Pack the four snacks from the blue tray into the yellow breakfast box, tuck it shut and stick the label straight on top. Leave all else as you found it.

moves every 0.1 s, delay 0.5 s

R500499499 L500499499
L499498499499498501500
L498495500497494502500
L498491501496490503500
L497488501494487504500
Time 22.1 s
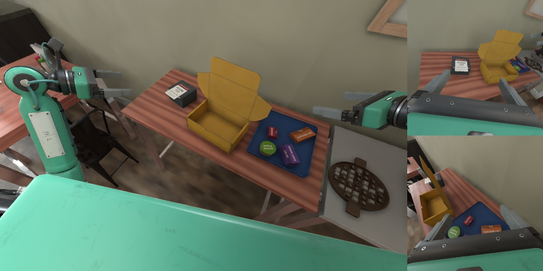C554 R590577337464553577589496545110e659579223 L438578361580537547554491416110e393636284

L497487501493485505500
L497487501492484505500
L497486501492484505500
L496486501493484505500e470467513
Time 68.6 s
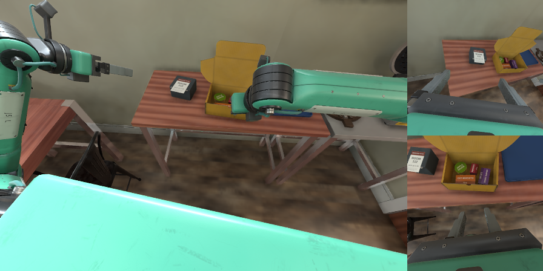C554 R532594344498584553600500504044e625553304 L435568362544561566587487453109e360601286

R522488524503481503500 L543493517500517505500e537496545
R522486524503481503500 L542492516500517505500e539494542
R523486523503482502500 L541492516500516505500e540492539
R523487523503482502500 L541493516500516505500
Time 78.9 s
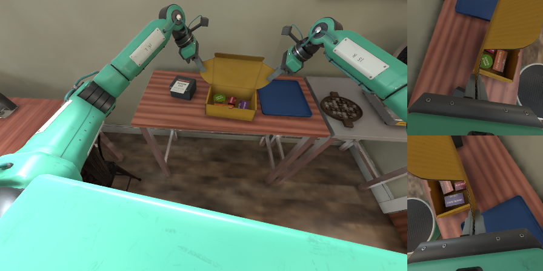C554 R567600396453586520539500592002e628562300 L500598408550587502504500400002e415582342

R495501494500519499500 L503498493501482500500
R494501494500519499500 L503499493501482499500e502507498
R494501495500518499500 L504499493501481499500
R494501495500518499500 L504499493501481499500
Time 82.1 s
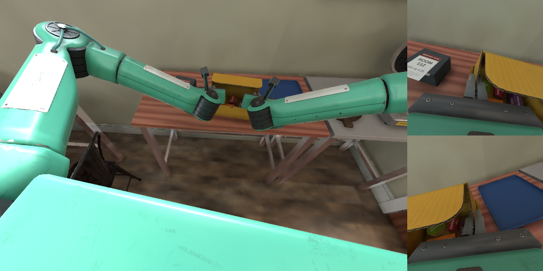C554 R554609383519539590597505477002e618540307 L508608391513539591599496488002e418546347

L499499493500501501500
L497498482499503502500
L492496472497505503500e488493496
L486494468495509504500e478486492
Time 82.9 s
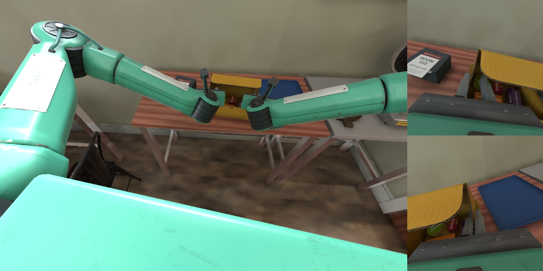C554 R553609383519539590597504477002e618540307 L507607386515541590599498485024e417546346

L486470502484506498500e469470475
L494463501483500496500e484469481
L500460500482497495500e494469485
L502460499482496495500e498472488
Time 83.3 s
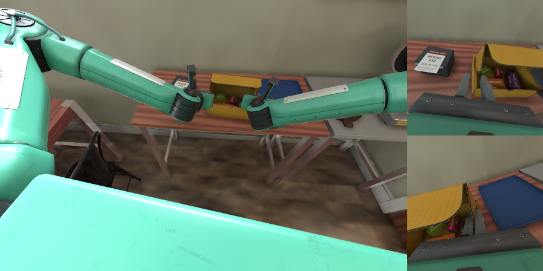C554 R554610383519539590597504477002e618540307 L499604378527551581595500468024e402539341

L507462499482496495500e504476492
L517468499482497495500e514481500
L531478499483499495500e526488510
L545491499485501496500e538496520
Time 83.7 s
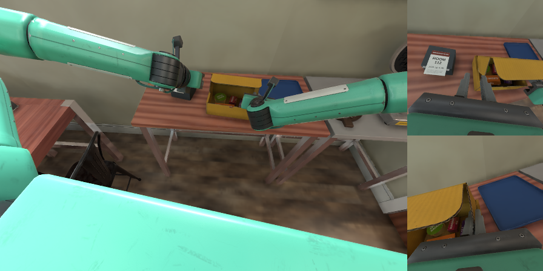C554 R554609383519539590597504477002e618540307 L494591380535567565592487464024e388526330

L553502500487503497500e546502524
L555506500489504498500
L552508500490504498500
L546510500491503498500
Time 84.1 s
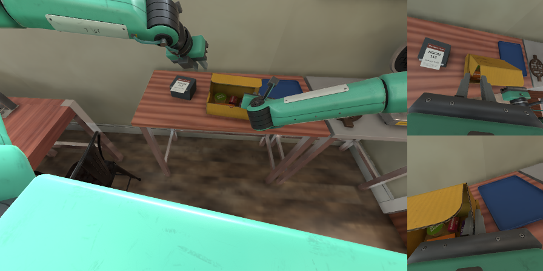C554 R554609383519539590597504477002e618540307 L499575380538579548592472474024e390516327

L534514499493502498500
L517517498
L504515497500501499500
L499507498
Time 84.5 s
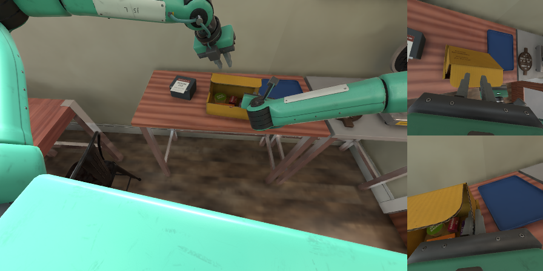C554 R554609383519539590597504477002e618539307 L521576381543585531590463476024e407515335

hold
L499499499
hold
hold
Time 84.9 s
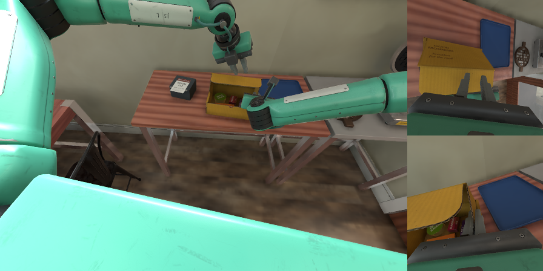C554 R553609383519539590597504477002e618539307 L533583381545586523589460477024e420520341

R500500499500501500540
R500500499500501500540
R500499500500500500540
R500498500500500500540
R500498499500500500531
hold
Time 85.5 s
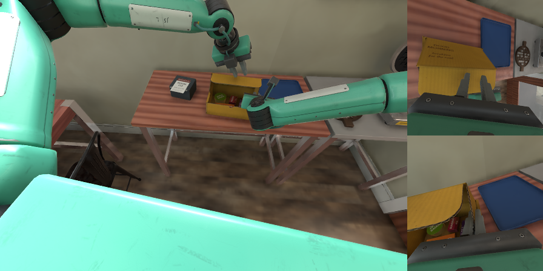C554 R553609383519539590597504477002e618539307 L532584381546586523588459476024e420521342

R500499498
R498498489499499500500
R496497477497497499500e504493496
R500495466495495498500e512487489
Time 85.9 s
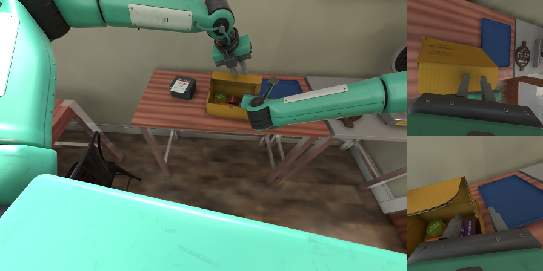C554 R554609383520539590597504477069e618540307 L532584381546586523588459476024e420521342

R509494462493492498500e524485478
R526494471492489499500e540486462
R540494483492487500500e555498445
R544495492491486502500e559513435
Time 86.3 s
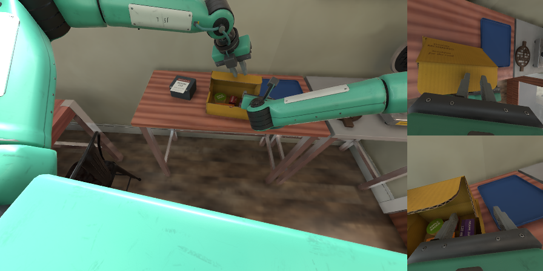C554 R553609381519540590597504478080e619539306 L532584380546586523588459476024e420521342

R541496498490486503500e548518438
R530497508489487504500e529512457
R518497517489487506500e512500479
R508497523488488508500e500490497
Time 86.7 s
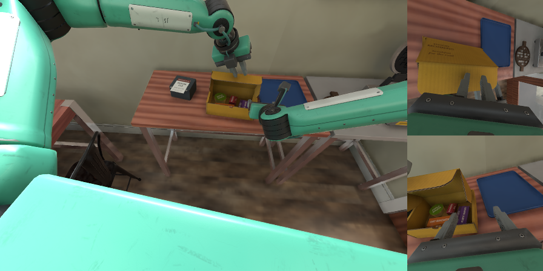C554 R558607368510547588599500489080e629533297 L532584381546586523588459476024e420521342

R504497525488489508500e492482508
R503496524489490507500e488483514 L499502498
R504495522490491507500e490492514 L499503496
R503496521490490507500e494512515 L500504494500499500500
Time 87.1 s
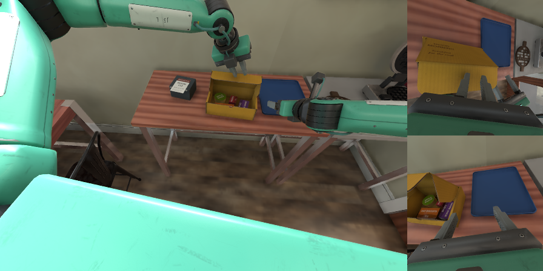C554 R574605368491559580600503508080e649538273 L532584381546586523588460476024e419521342

R503497523489489507500e495527518 L500505493
R501497524488488508500 L500505494
R498496525487488509500 L500506494
R492496525488488509500 L500506493
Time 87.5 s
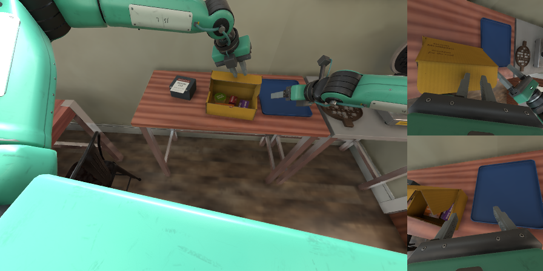C554 R578605378472570566596517523080e647532273 L532584380546586523588459476024e420521342

R484497525488489508500 L499506494
R473498523490490507500 L499506494
R459500520492491505500 L498507494
R451502516494493503500 L499505495
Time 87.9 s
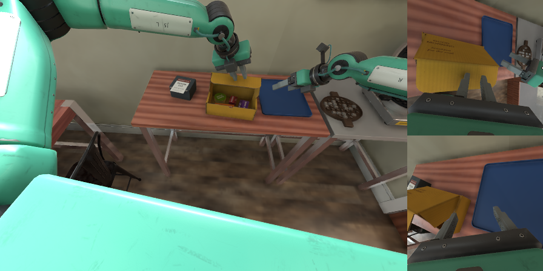C554 R580604389456575549589531533080e644540281 L532586378545586524589460477024e419521342

R449503512496495502500 L499502497
R449503511497496502500
R449504510497496502500 L500500499
R452505507497496502500e461507523
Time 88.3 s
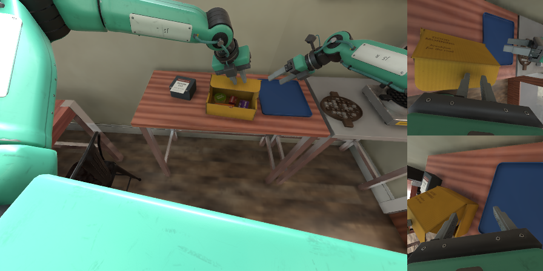C554 R574603400440576526578548539080e632549296 L532589376545586524589460477024e419522342

R462508501497497502500e470507516
R474511494497499502500
R487513488498501502500
R496511488499501502500
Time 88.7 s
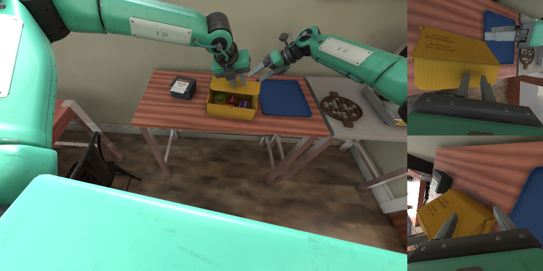C554 R553605406435575515572554542080e616552309 L532591375545586524589460477024e419522342

R500505494499501501500
hold
hold
hold
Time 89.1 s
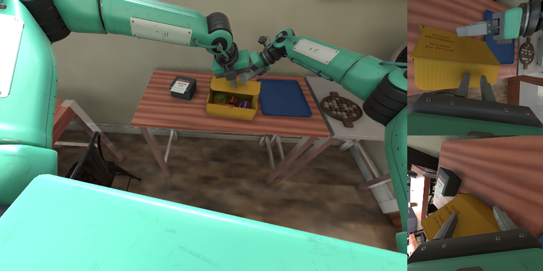C554 R536609407433573508569559543080e605555315 L532591375546586523588459477024e420522342

R499500497500500500500 L499500497500500504500
R498499496499501501500 L499501495500500508500
R499499496 L499504491501501510500e519489499
R499499496501500500500 L499508489501501510500
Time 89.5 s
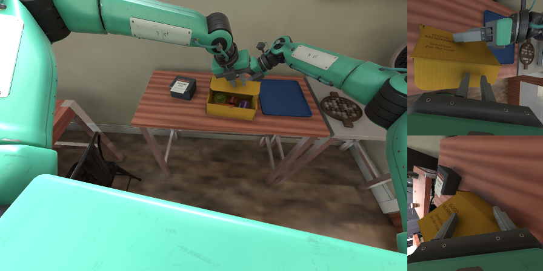C554 R535612404431572508568561540080e607557314 L532591375545586523588460477024e419522342

R499499497502500499500 L499512489500501509500
R499500498503499499500 L499515490500500508500
R500500499503499499500 L499516493500500507500
R500499499502499499500 L499517496500501506500
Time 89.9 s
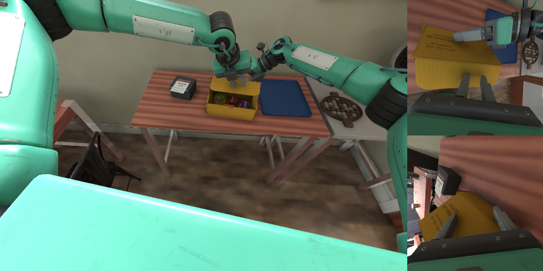C554 R535612404431572508568562539080e608557314 L532591374541588523591464477024e422521342

R500499499502499499500 L500517501500501504500
R499500499503499499500 L501517504500500503500
R500500498503500498500 L502515508
R500500498503500499500 L502513509
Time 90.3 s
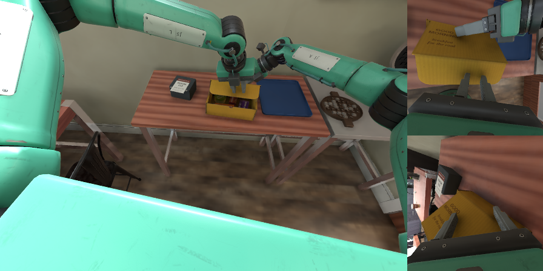C554 R534611403431572509568561541080e609556313 L532596370528593523594477476024e429517342

L501508506
L500503503
hold
hold
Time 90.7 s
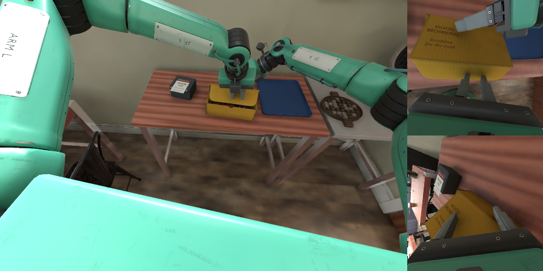C554 R534612403432572511569558544080e610556313 L532603370522595523596484475024e434519343

R499500499500500499500 L501503504
R500501500 L501506505
R500503500 L501506505500501500500
R500505500501500499500 L501504504
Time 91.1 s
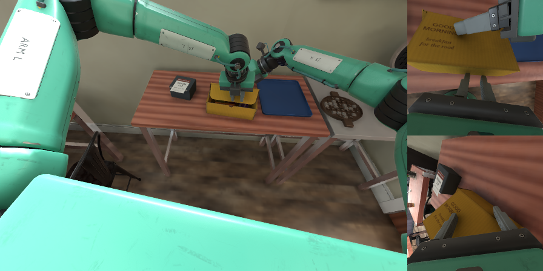C554 R534612403432572513569556545081e611556312 L532606372521595523596485475024e435522344

R500506499 L501502502
R500507499502499498500 L500500501
R500507498502499498500 L499499500
R499508498502499498500 L499498500
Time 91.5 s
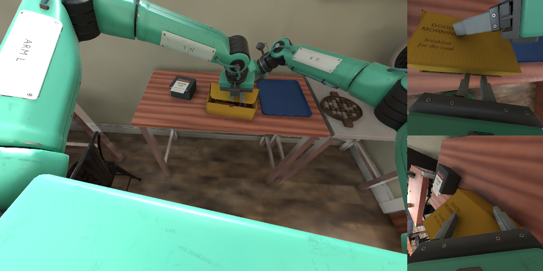C554 R534612403433573514570556545080e611556312 L532608373521595523596485476024e436523344

R499509498502499498500 L499498499
R499509497503498498500 L498497499
R499509497504498497500 L492495496504502501500
R500510498504498496500 L485492493509504503500
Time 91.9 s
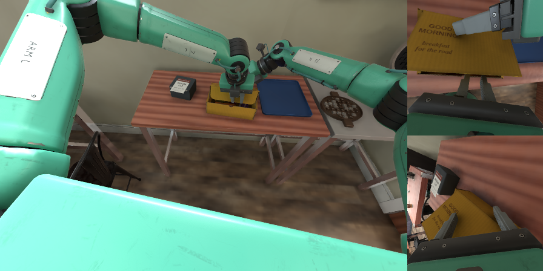C554 R535613404433573515570554546081e611556312 L533610373521595522596485475024e436524345

R500509498504498495500 L477489489513506506500e492476491
R500509498504498495500 L471487485514508508500e490472488
R500509498 L470487488515510508500e487475488
R500510499502500498500 L471488494515511507500e484482490
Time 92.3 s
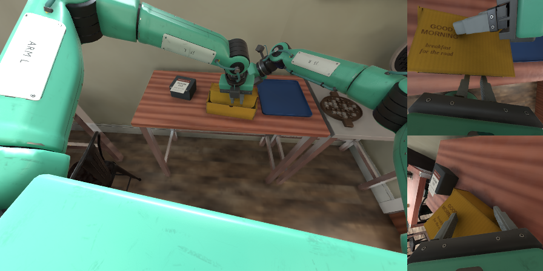C554 R535615404434573517570552549081e611557312 L532610372521595522596485475024e436524345

L473490501514512506500e482487492
R500504499 L473491506513512505500e478491492
L474492509512513504500e476494492
L475492510512514504500e468504495
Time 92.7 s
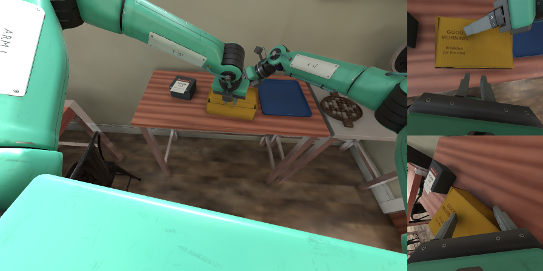C554 R534617404436575519571547553081e612557312 L523606368516592536594498465024e432514341

L475492511513514505500e463514498
L475493511513514504500e459520497
L475492510512514504500e455526495
L475492510512514504500e453531493
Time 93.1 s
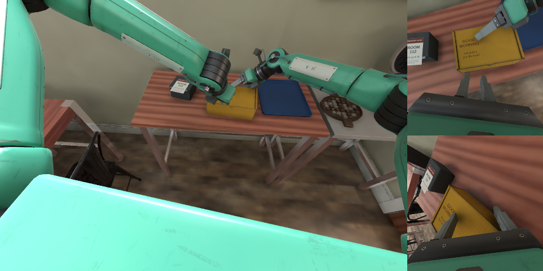C554 R534619404437575521571545554081e612558312 L511602367515584552586515451024e424507337

L475492510513514504500e455527489
L476492510513514504500e456529486
L477493509512513504500e456534484
L476494510512513504500e459531481
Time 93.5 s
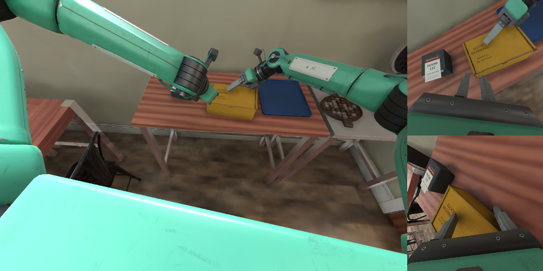C554 R535619404437575521571545554081e612558312 L501599372523575562572530438024e408511334

L477495509513514505500e461528478
L477495509513514505500e462529475
L478497509512514504500e466532474
L478498509512514504500e469531473
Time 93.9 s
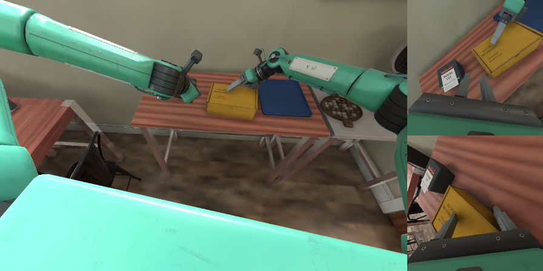C554 R535619404437575521571545554081e612558312 L491595376533564569556546431024e388523329

L479500508512514504500e474527474
L481502507512514504500e477525475
L482506507513514504500e482521478
L483509507513514504500e485520481
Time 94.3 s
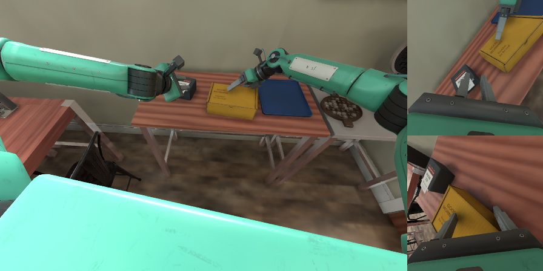C554 R535619404437575521571545554081e612558312 L481593380543554572538562431024e371536320

Re497502502 L485512507512514505500e490519484
Re497502501 L486516506512514505500e493518488
L488518505512515504500e496516492
L489520505512514504500
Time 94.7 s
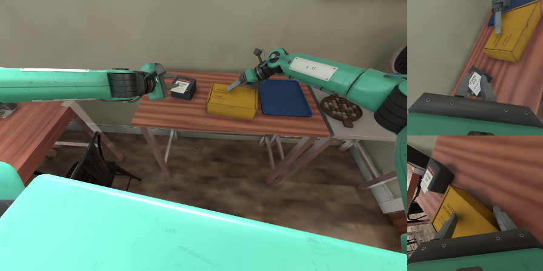C554 R535619404437575521571545554081e612558312 L472594384556544571520575437024e359548308

L491518504510512503500
L493513503508509503500
L497507501
hold
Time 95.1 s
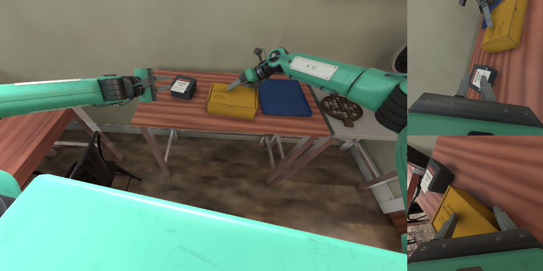C554 R535619404437575520571545554081e612558312 L465599387567535565502587450024e354556300

L501499499500500500500
hold
R500502499 L501500500500500500518
R500496499 L507505503
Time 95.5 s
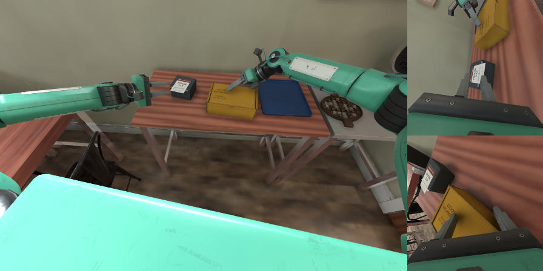C554 R535619404437575520571545554081e613558312 L460607389577530557490593465024e353560298

R500488499 L513510507
R501475499 L516512510
R501468499e500480500 L516511511
R500470499 L516508509500500500500
R500479499 L514506508
